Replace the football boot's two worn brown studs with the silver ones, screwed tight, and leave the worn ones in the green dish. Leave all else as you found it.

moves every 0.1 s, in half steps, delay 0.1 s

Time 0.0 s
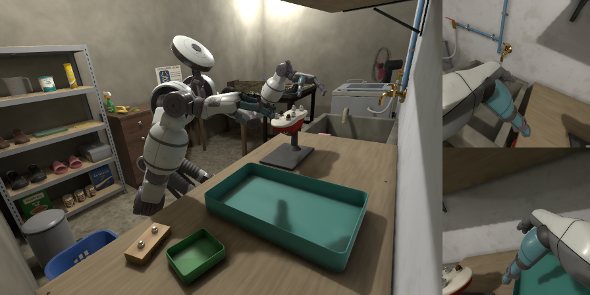C522 R524551431578555529555461426119t521486652i530630654m506630655e415634444 L630563591501568427400503502119t521513652i530370654m506370654e552620678

hold
E490499
E465497
E434494
E410492
E405491
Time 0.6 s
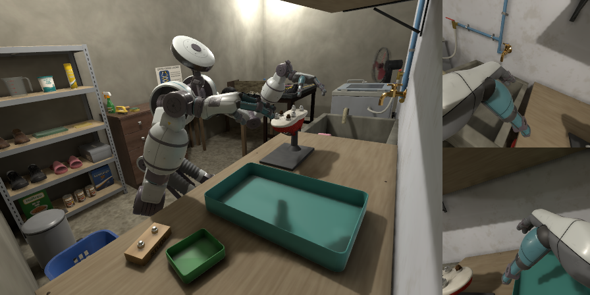C522 R524551431578555529555461426119t521486652i530630654m506630655e415634444 L630563591501568427400503502119t521513652i530370654m506370654e552620678

E423493
hold
hold
hold
hold
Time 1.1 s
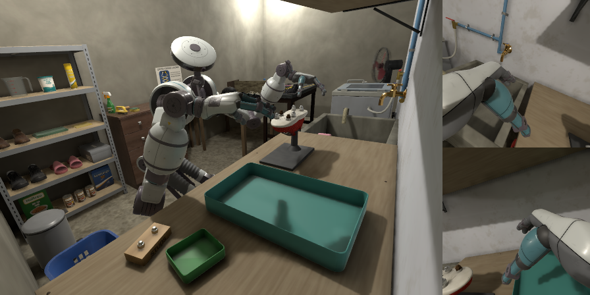C522 R524551431578555529555461426119t521486652i530630654m506630655e415634444 L630563591501568427400503502119t521513652i530370654m506370654e552620678

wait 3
Rm500499500
Ri498500500m500485501
Ri495500500m500447484
Ri493500499m502430455
Ri494500499m503446446
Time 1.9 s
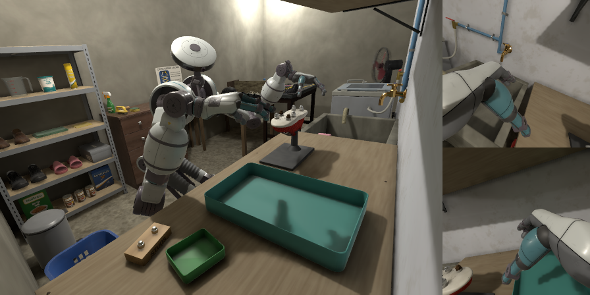C522 R524551431578555529555461426096t521486652i525629653m506577638e415634444 L630563591501568427400503502119t521513652i530370654m506370654e552620678

Rm502477460
hold
Rm500498492
Rm500500494
hold
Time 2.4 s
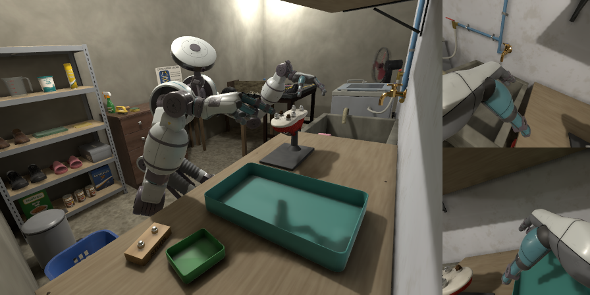C522 R524551431578555529555461426085t521486652i522629653m508554595e415634444 L630563591501568427400503502119t521513652i530370654m506370654e552620678

hold
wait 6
R513498514497500510500t500501500i499495501
R528494531493500519500t500504501i499489502
R544490544489500526500t500507501i500486502
R551490551489500531500t500509501i500487501
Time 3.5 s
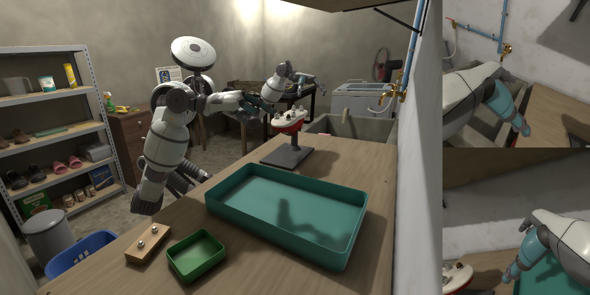C522 R527550434574561528558463427081t521488652i521624654m508554593e415628440 L630563590501568427400503502119t521513652i530370654m506370654e552620678

R552492554488500532500t500510500i500489500e504364421
R548492553488502532500t500511500i500489500e515354427
R543492546490502529500t500511500i500489500e510354439
R537492540490500524500t500511500i500489500
R533494535492500521500t500511500i500489500
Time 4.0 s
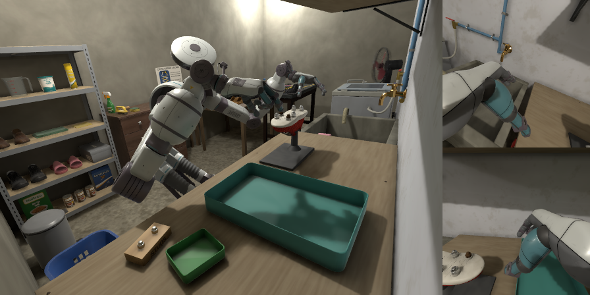C522 R538550446554581520566473430056t522503653i521604655m508554593e416594421 L630563591501568427400503502119t521513652i530370654m506370654e552620678

R531494534493500519500t500511500i501489500
R529494529494500518500t500511500i501489500
R524494526495500516500t500511500i501489500
R523496525496500514500t499510500i500495500
R524496526495498513500t500510500i501495500e499344522
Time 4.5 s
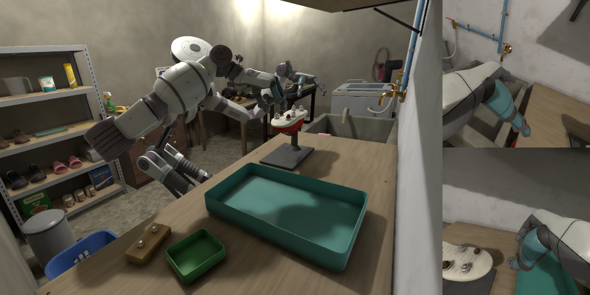C522 R545549454539591514570481431030t522520653i522588655m508554593e410550416 L630563591501568427400503502119t521513652i530370654m506370654e552620678

R530496532494498518500t500510500i500497500e521346528
R538496538492500521500t501508499i502488498m500500499e549346535
R544494544492500525500t500499500i500499500m501500500e572356540
R549496552490500529500t499500500m500500501e593370543
R552496554489500531500t500504500i500499500m500500501e604372556
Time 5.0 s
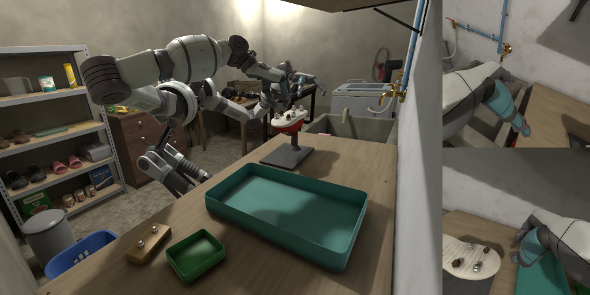C522 R552548462522597508572489432013t522532653i524578654m508554592e418509424 L630563591501568427400503502119t521513652i530370654m506370654e552620678

R547498546491500527500t501519496i502483495m500500497
R536498537492500521500t500501500i499502500m501500500
R520498521496500511500m500500501
R508498507
hold
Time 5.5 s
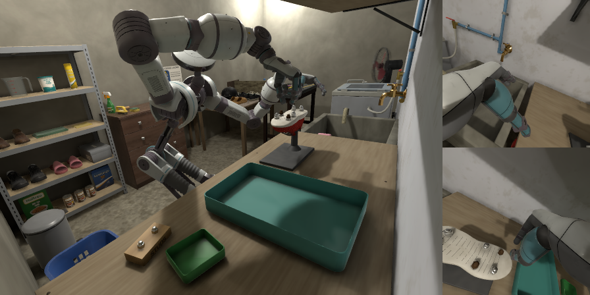C522 R562548472500600500573500432009t521537652i523579654m509554592e439484436 L630563591501568427400503502119t521513652i530370654m506370654e552620678

R498500499500500500500
hold
hold
hold
hold
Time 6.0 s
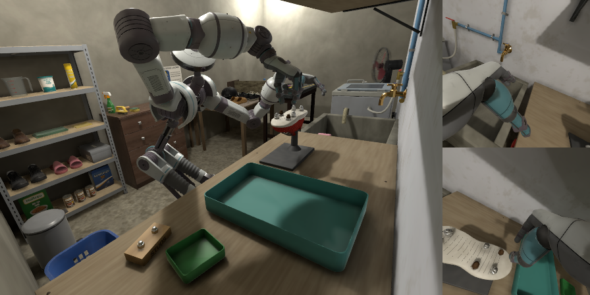C522 R562548472500600500573500432015t521533653i523582655m508554593e439484437 L630563591501568427400503502119t521513652i530370654m506370654e552620678

hold
hold
R503518506
R506538513
R507552516
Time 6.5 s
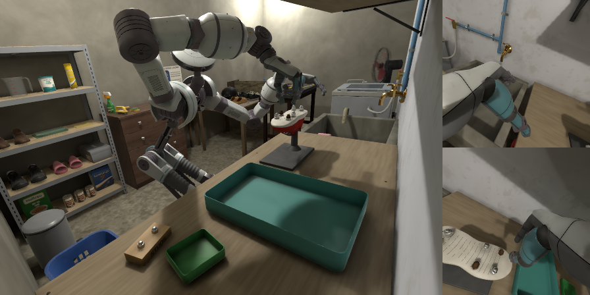C522 R562550473500600500573500432015t521533653i523582655m508554593e441484437 L630563591501568427400503502119t521513652i530370654m506370654e552620678

R507550516
R505544515
R505532512
R501518505
hold
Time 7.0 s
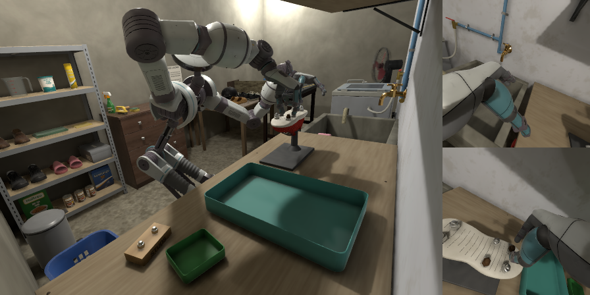C522 R563560476500600500573500432015t521533653i523582655m508554593e445484437 L630563591501568427400503502119t521513652i530370654m506370654e552620678

hold
R500498500
hold
hold
R500502500
R500508500
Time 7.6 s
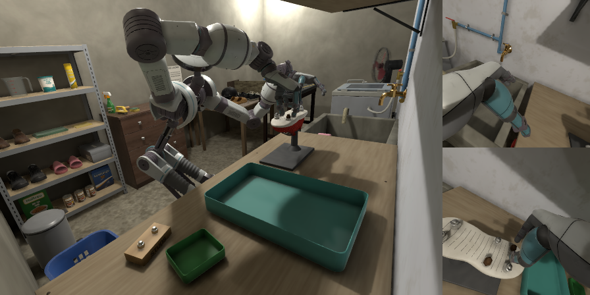C522 R563561476500600500573500432015t521533653i523582655m508554593e445484437 L630563591501568427400503502119t521513652i530370654m506370654e552620678

R500512500
R500512500
R500512500
R500512500
R500512500
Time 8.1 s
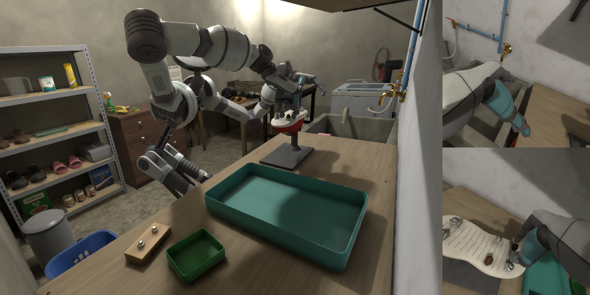C522 R563564476500600500573500432015t521533653i523582655m508554593e446485437 L630563591501568427400503502119t521513652i530370654m506370654e552620678

R500512500
R500500500
hold
hold
hold
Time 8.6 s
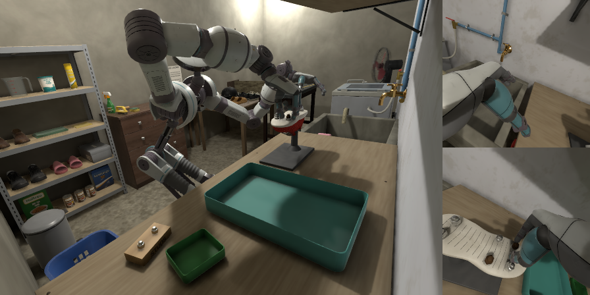C522 R563564476500600500573500432015t521533653i523582655m508554593e446485437 L630563591501568427400503502119t521513652i530370654m506370654e552620678

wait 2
R501498498t500502500i500499500
R501496498t500501500
R501496498t501505499i501496499m500500498
R500496500t501508498i501493498m500499496
Rt500502500i500499500m500500501
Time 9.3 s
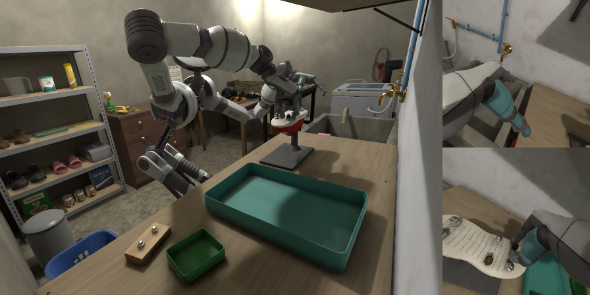C522 R564564476500600500573500432013t521535653i523581654m509554593e446485437 L630563591501568427400503502119t521513652i530370654m506370654e552620678

Rt500502501i500498501m500500502
Rt499499501i499505501
Rt499502501
Rt499504500
Rt500504500
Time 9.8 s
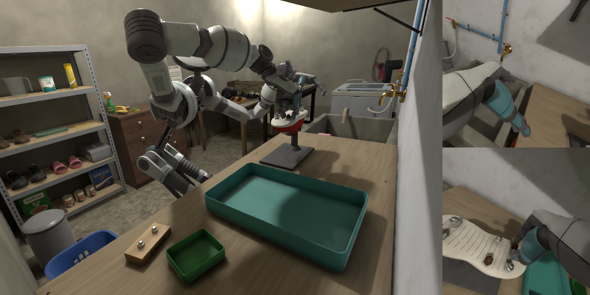C522 R563564476500600500573500432009t521539653i523581655m509554593e446485437 L630563591501568427400503502119t521513652i530370654m506370654e552620678

Rt500501500i500498500m500500499
Rt501504499i501495499m500500497
Rt501507498i501492499m500499496
Ri501494499m500500496
Rt501507498i501495499m500500496
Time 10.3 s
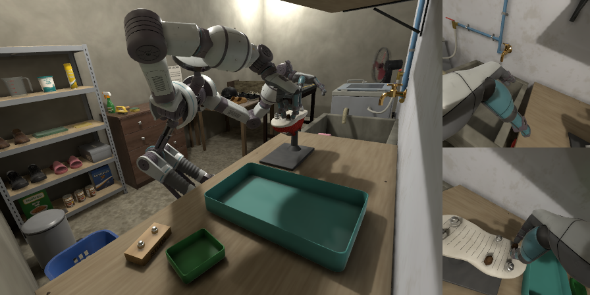C522 R563564476500600500573500432004t521542653i524578654m509554591e446485437 L630563591501568427400503502119t521513652i530370654m506370654e552620678

Rt501507498i501495499m500500496
Rm500500496
Rm500500496
R503500499500504500500t500504499i500498499m500500499
R504500498500512500500t500501500i500500499m500500502
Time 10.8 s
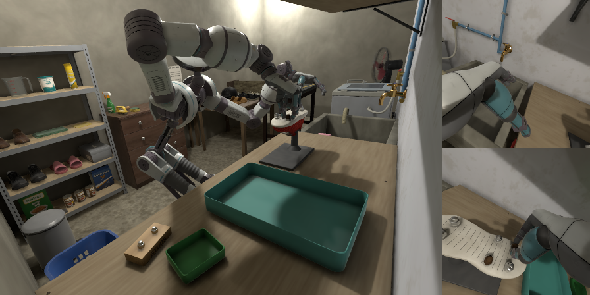C522 R563564476500600500573500432003t521542653i524577654m509554584e446485437 L630563591501568427400503502119t521513652i530370654m506370654e552620678

R502500497498522499500t500499500i500501500
R501500498497532498500m500500502
R502500501497538498500i500502501
R501502503497540498500i500500501e543484521
R499502502497540498500i500499500e548500512
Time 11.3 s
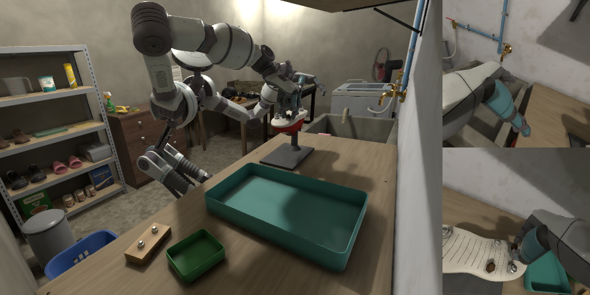C522 R564563476501600498557498418007t521539653i524578654m509554586e451479442 L630563591501568427400503502119t521513652i530370654m506370654e552620678

R500502500497540498500i500498499e553510505
R500500500496536500500t501500500i499498500m500500507e547508507
R500502500497526501500i500498501
Ri500498501
R500500500497500501500i501495500
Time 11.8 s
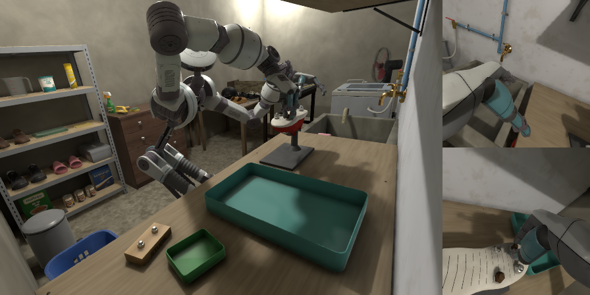C522 R564563476502600495527494404005t521540653i524577655m509554593e462479445 L630563591501568427400503502119t521513652i530370654m506370654e552620678

R498500499500486500500i501494500
R500500500500472500500
R498500499500462500500t500510497i501489496m500500498
R498500499500458500500t502522493i504479491m500499496
R500500500500458500500t503531488i506470486
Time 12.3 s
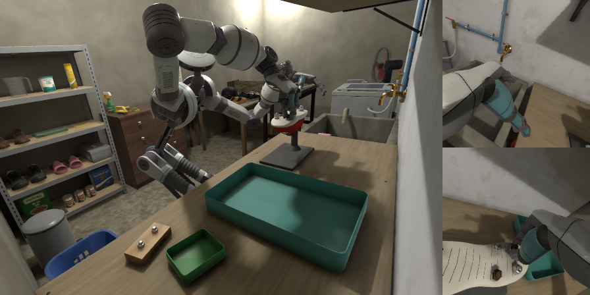C522 R564564476502600494546494412003t522541653i524573655m509554592e455484439 L630563590501568426400503502119t521513652i530370654m506370654e552620678

R500498500500458500500i505471487m500500496
R500498500501458498500m500500496
R500498500501460498500t501529489m500500496
R500498500501460498500m500500496e461550463
R500498500500458500500
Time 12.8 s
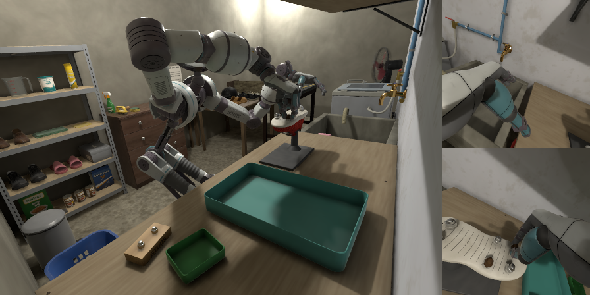C522 R564564476504600496573494431000t521543652i527572655m509554586e447491432 L630563590501568426400503502119t521513652i530370654m506370654e552621678

R499498497500458500500i503471486m500500496
R499496497501460498500t508528489m500500496
R499496497501460498500
R498496496500460500500t509529489i506472487m500501498
R499496497500460500500
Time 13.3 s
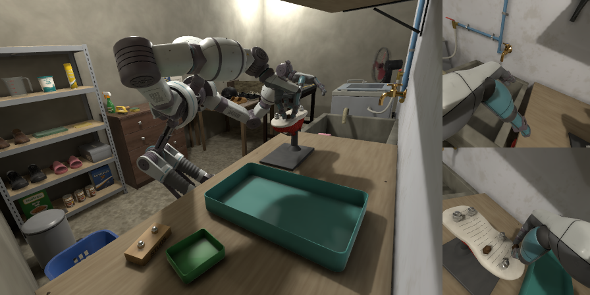C522 R564564476506600497592494462000t519543652i524572654m509554581e438503425 L630563591501568426400503502119t521513652i530370654m506370654e552620678

R499496497502460501500m500502498
R499496497503460499500
R499496497501460498500
R498496499500460500500
R500496500500460500500
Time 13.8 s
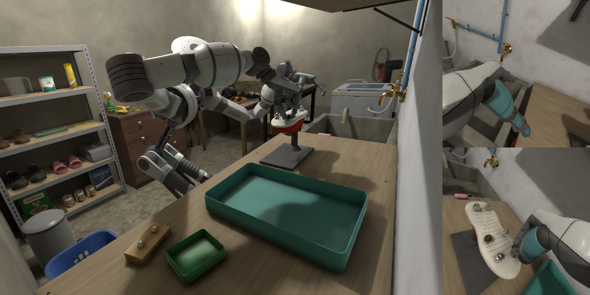C522 R564564475506600499600494498001t521542653i524572655m509556578e433513421 L630563591501568427400503502119t521513652i530370654m506370654e552620678

R500496500502468501500
R500496500503482499500
hold
hold
R502498501498490503500t505527490i505474489e510504499
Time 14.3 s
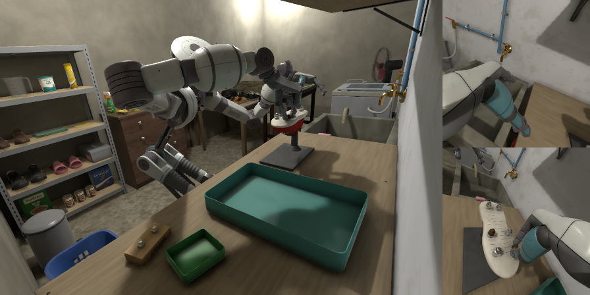C522 R564564475506600501598494520001t521542653i524572655m509556578e432517420 L630563590501568427400503502119t521513652i530370654m506370654e552620678

R502498501499478506500t505521493i504480492
R503498502498472508500t505517495i503484494
R503498502498468508500t504514496i502486496
R502498504497450505500t504513496i501488496
R501500503498432503500t503511497i501491497
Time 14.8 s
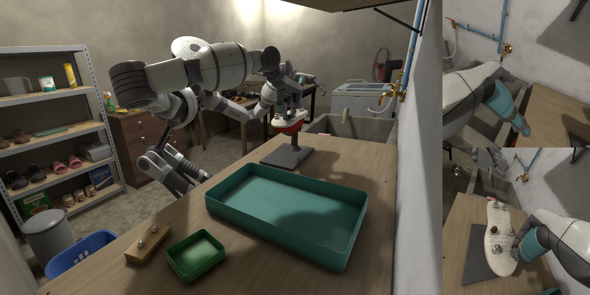C522 R564564475501600500593499538003t521541653i525572655m509556578e436516420 L630563590501568427400503502119t521513652i530370654m506370654e552620678

R501500503499420502500
R501500503501416503500t503509498i501493498
R501500503502436501500t501504499i501497499
R501500503502464501500t499500500i500500501
R499500502501504503500i500501500
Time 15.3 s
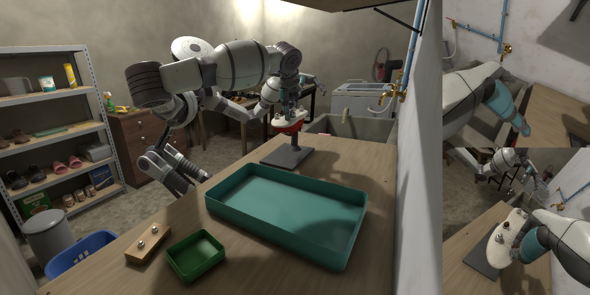C522 R565563476501600500552500585004t523540654i524572655m509556578e447518420 L630563591501568427400503502119t521513652i530370654m506370654e552620678

R499500502501536503500t499500500i500501500
R498500499500562500500i500502499
R498500499500574500500t500499499i499503500e449498496
R498500499501578498500t500496499i499506500m500500502
R499500502501578498500m500499506
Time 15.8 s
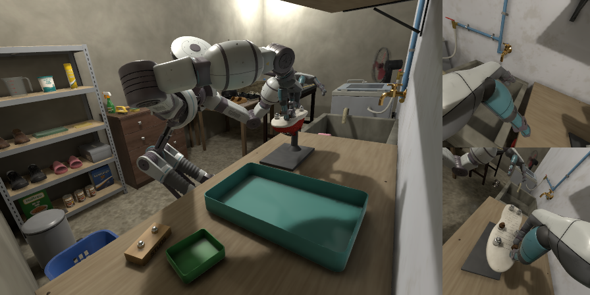C522 R564563476499600500581501559008t521538653i524575655m509556578e439516420 L630563591501568426400503502119t521513652i530370654m506370654e552620678

R499500502498578499500m500496507
R499498502498578499500t500501500m500500506
R500498500498578499500m500500503e499456518
R498500499501580498500m500500503
R498502499500582500500m500500503
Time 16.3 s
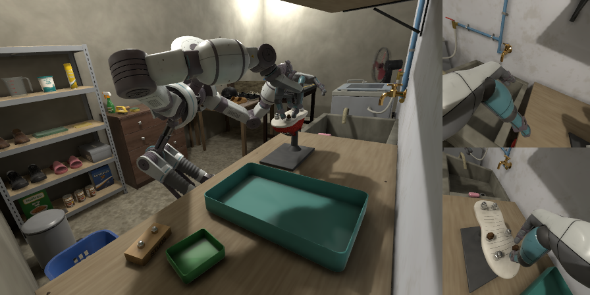C522 R564563476499600501600501494011t521536653i523580655m509554586e437506424 L630563591501568426400503502119t521513652i530370654m506370654e552621678

R500502500498588499500
R501500503497592501500m500500503
R501500503497600501500m500500503
R499500502497610501500e594400585
R500502500497616501500m499501502e610434574
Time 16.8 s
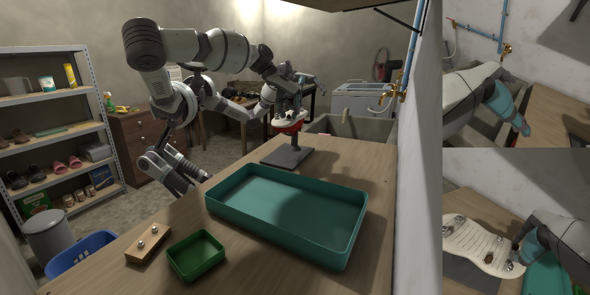C522 R564563476500600501571501430010t521536653i523580655m509554590e447488435 L630563591501568427400503502119t521513652i530370654m506370654e552620678

R502502501499616502500e618474555
R502504501499616502500e616492547
R500504500499616502500t500499500m500500501
R499502502498592503500t500503500i500496500e577486547
R499500502498554503500t500504500i500495500
